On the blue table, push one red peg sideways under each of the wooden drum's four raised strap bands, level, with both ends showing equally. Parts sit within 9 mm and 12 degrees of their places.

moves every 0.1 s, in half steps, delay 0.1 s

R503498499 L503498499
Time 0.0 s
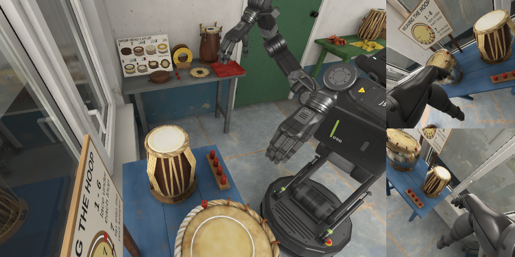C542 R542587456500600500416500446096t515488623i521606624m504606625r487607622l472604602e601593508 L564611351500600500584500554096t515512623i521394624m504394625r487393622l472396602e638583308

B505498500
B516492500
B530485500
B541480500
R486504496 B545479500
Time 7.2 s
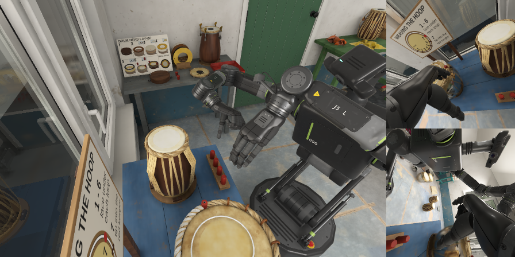C542 R536638391508576435591468474072t515488623i515605624m506544574r490540566l479539560e543625491 L538611348500600500584500554096t515512623i521394624m504394625r487393622l472396602e612582305

R501558533534474528500e486480480
R497544531530478523500e489486484
R495534527525482517500e490486485
R496524521519486514500e493490489
R498514515513490510500e495490490
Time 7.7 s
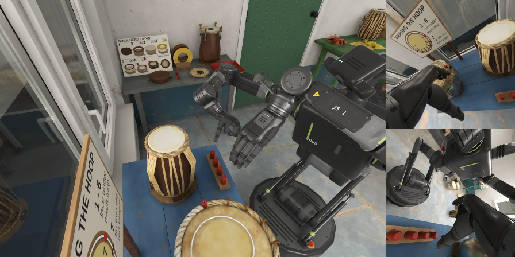C542 R535654401501592461600496491072t515488623i515605624m506544574r490540566l479539560e540621487 L538611348500600500584500554096t515512623i521394624m504394625r487393622l472396602e612582305

R501508510509494505500
hold
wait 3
R504496498
R504494498
R505494499
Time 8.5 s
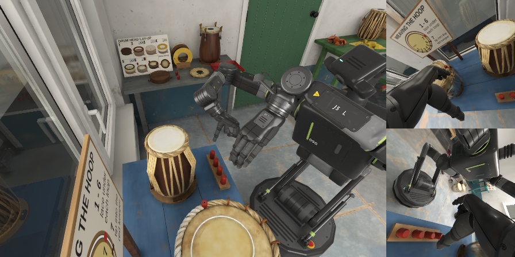C542 R534656403499594466600499495072t515488623i515605624m506544574r490540566l479539560e540620486 L538611348500600500584500554096t515512623i521394624m504394625r487393622l472396602e612582305

hold
hold
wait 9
R501500498i500498501 L505496499
R495510497t500506502i500488502 L520496491
R487522494t500511501i500483501 L536494480
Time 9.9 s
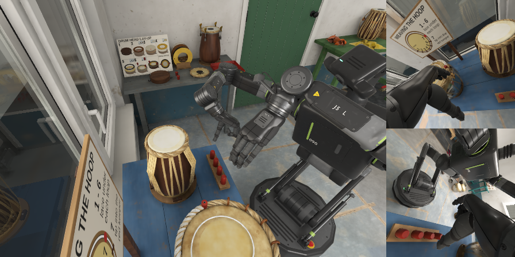C542 R535656403499594466600499495072t515488623i515605624m506544574r490540566l479539560e540620486 L538611348500600500584500554096t515512623i521394624m504394625r487393622l472396602e612582304

R479534492t500511501i500487500 L552494468
R473540491t500511500i500490500 L563492461
R470542491t500511500i500489500 L573492458
R470542491t500512500i500487500 L577492458
R472542492t500511500i500488500 L574492459
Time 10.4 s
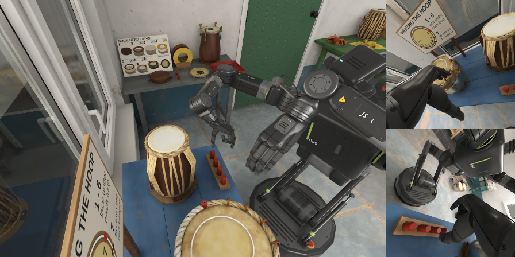C542 R529664401499594466600499495044t515504625i515583625m506544574r490540566l479539560e537622483 L550610340500600500584500554096t515512623i521394624m504394625r487393622l472396602e621583294

R475542492t500510500i500495500 L568492462e554502461
R483538494t500510500i500496500 L558492465
R490530497t500499500 L546494474
R496516500t500502499i500492499m500500498r500500498l500500498 L530496485
R500504500t500503500i500499500m500500501r499500500l500499500
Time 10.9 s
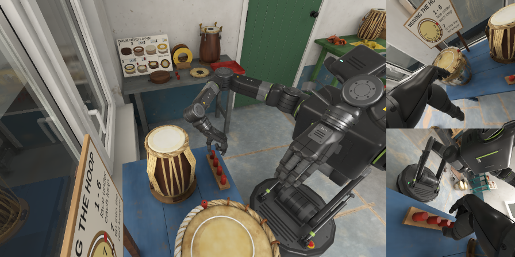C542 R523674400499594466600499495024t515519625i515573625m506543574r490540566l479539560e535624480 L564609331500600500584500554096t515512623i521394624m504394625r487393622l472396602e634584284

Rt500505500i500498500m500500501r499500500
R503498499t500508499i500495499m500500498r500500498l500500498
Rt500501500i500501500m500501500r501500500l501500500
Rt499500500i500503500m500500501l500500501
Rt500498501r500500502l500500501
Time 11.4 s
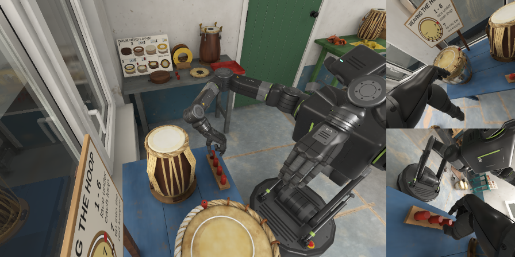C542 R522676400499594466600499495016t515524624i515567625m506543572r490540564l479539558e535625480 L566609330500600500584500554096t515512623i521394624m504394625r487393622l472396602e635584284

Rt500499500m500500501 L505496499
hold
hold
hold
R502510501499500502500
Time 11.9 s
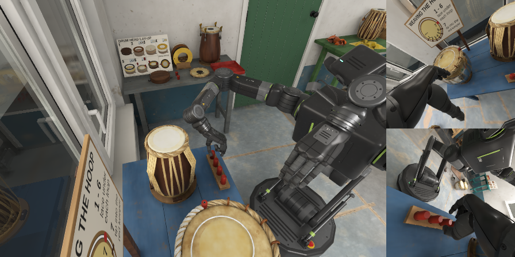C542 R523676400499594466600499495020t515522624i515571625m506543574r490540566l478539559e535625480 L567609330500600500584500554096t515512623i521394624m504394625r487393622l472396602e635584284

R502524501
R502534501e498504496
R502532501
R502528501
R502526501
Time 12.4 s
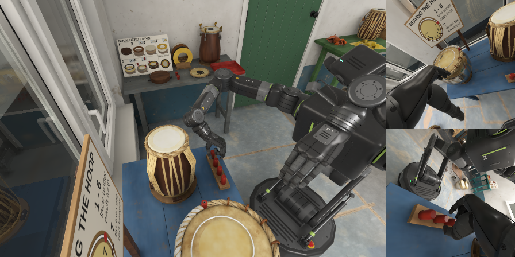C542 R522682400498594465600500495020t515522624i515571625m506543574r490540566l478539559e535626480 L567609330500600500584500554096t515512623i521394624m504394625r487393622l472396602e635584284

R503516499
hold
hold
Rt500503500i500499500
Rt500505500i500496500
Rt500505500
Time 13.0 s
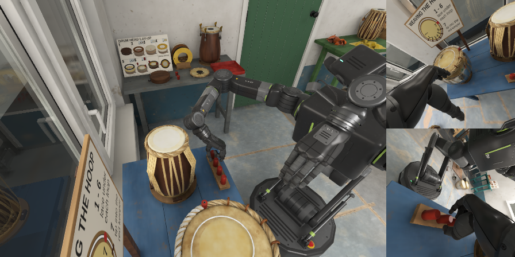C542 R522686400498594465600500495019t515523624i515571625m506543574r490540566l478539559e535627479 L567609330500600500584500554096t515512623i521394624m504394625r487393622l472396602e635584284

Rt500504500i500496500
Rt500504500i500496500
Rt500504500i500496500
Rt500504500i500496500
Rt500499500i499500500
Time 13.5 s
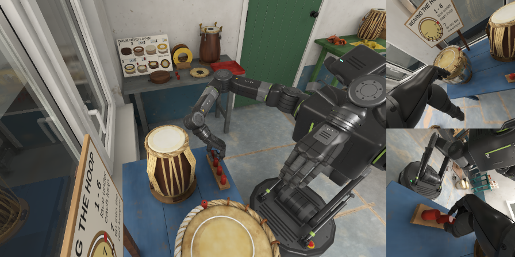C542 R522686400498594465600500495010t515530624i516565625m506543574r490540566l478539559e535627479 L567609330500600500584500554096t515512623i521394624m504394625r487393622l472396602e635584284

Rt500503499i500496499m500500499r500500499
Rt501506498i501494498m500500497r500500497l501500497
R502494501t501507498
R503482499t500506499m500500497r500500497
R501466498m500500497r500500497l500500498
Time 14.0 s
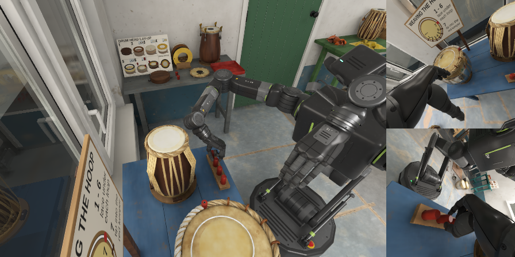C542 R522685400498594466600500495008t515530624i516564625m506544572r490540563l479539557e535627480 L567609330500600500584500554096t515512623i521394624m504394625r487393622l472396602e635584284

R495456497i500494499m500500497r500500497l500500498
R486454496502502501500m500500497r500500497l500501498
R471456490502502504500t501507498m500500497r500501498l501501498
R461462483502502508500i501493498m500500497r500501498l500501498
R471470471502506520500
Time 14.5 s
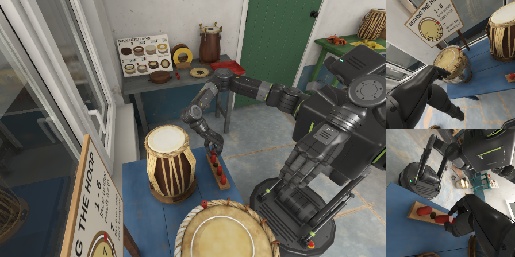C542 R518675399496594466600502494008t515531624i515564625m506544567r490540559l479540554e534624478 L567609330500600500584500554096t515512623i521394624m504394625r487393622l472396602e635584284

R487476459503508530500
R503478441503510537500t500507498m500501499r499501499l500501499
R511480425502510539500e489466468
R514478412501512540500
R512478407503510542500
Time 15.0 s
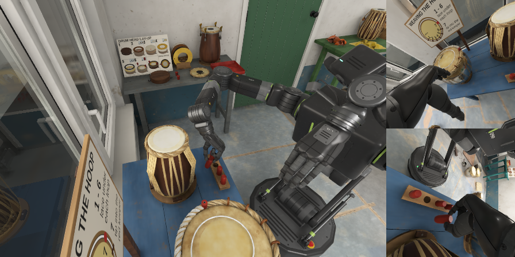C542 R515670385469590470595528487009t515530624i515563625m507545565r490542558l478541552e532619472 L567609330500600500584500554096t515512623i521394624m504394625r487393622l472396602e635584284

R507478408503510542500
R503476410504510540500
R494474417504512540500
R487474422507510539500
R478474428508512540500
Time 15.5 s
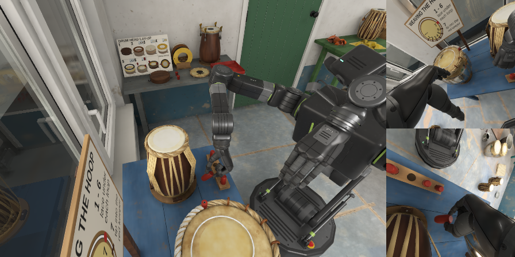C542 R513664363438575478578559481009t515531624i515563625m507545565r490542558l478541552e528609454 L567609330500600500584500554096t515512623i521394624m504394625r487393622l472396602e635584284

R472476438508512540500e508458414
R466476449508512537500 L503498499
R460478457509512536500
R455478463509514536500
R450478470510514537500
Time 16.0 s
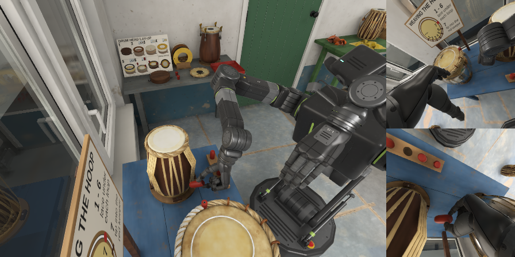C542 R503658350415552491553582480009t515531624i515564625m507545565r490542558l478541552e530600433 L567609330500600500584500554096t515512623i521394624m504394625r487393622l472396602e635584284

R448480478510514537500
R449482483510514534500
R452484490508514533500
R454486495507512530500
R458488500506512529500
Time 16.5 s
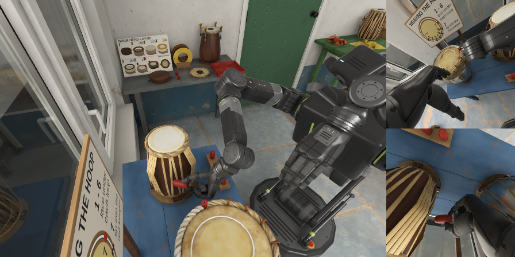C542 R491653345404528504527595482009t515531624i515564625m507545565r490542558l478541552e533597419 L567609330500600500584500554096t515512623i521394624m504394625r487393622l472396602e635584284

R461490502507512527500
R469494505507510527500
R474496505507510527500
R481498505504508524500
R486498503503506518500
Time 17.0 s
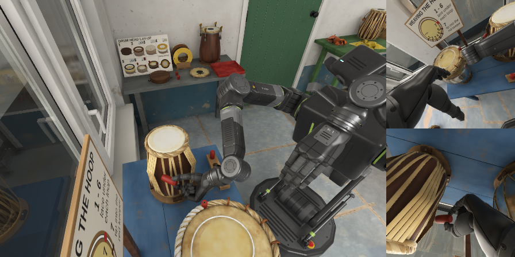C542 R481651346401502516500599486009t515531624i515564625m507545565r490542558l478541552e535598411 L567609330500600500584500554096t515512623i521394624m504394625r487393622l472396602e635584284

R492498505503504511500
hold
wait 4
R501498503
R500498504
hold
